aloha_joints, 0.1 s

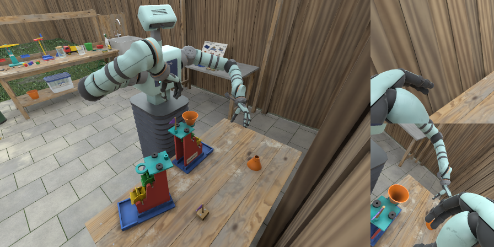R joints 79 77 -42 86 -94 121 95, 437 -276 562, -9 -3 -100, 9 100 -4, 34, tips 13 16 104, 20 63 105, 6 62 105. L joints 61 55 -67 96 63 -24 66, 559 84 304, 6 -60 -80, -94 24 -25, 81, tips 13 9 104, 20 -87 105, 5 -87 105. Torso joints 316. Base. Camera 885 -659 867, -57 58 -59, 73 69 -3
[1.065, 0.958, -1.173, 1.683, 1.098, -0.420, 1.156, 1.00, 0.013, 0.009, 0.104, 0.020, -0.087, 0.105, 0.005, -0.087, 0.105, 1.387, 1.336, -0.728, 1.496, -1.642, 2.116, 1.665, 0.42, 0.013, 0.016, 0.104, 0.020, 0.063, 0.105, 0.006, 0.062, 0.105, 0.316, 0.000, 0.000, 0.000]

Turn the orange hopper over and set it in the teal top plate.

[1.065, 0.951, -1.169, 1.683, 1.090, -0.432, 1.166, 1.00, 0.013, 0.009, 0.104, 0.020, -0.088, 0.105, 0.005, -0.087, 0.105, 1.381, 1.343, -0.727, 1.493, -1.639, 2.117, 1.654, 0.42, 0.013, 0.016, 0.104, 0.020, 0.063, 0.105, 0.006, 0.062, 0.105, 0.316, 0.000, 0.012, 0.000]
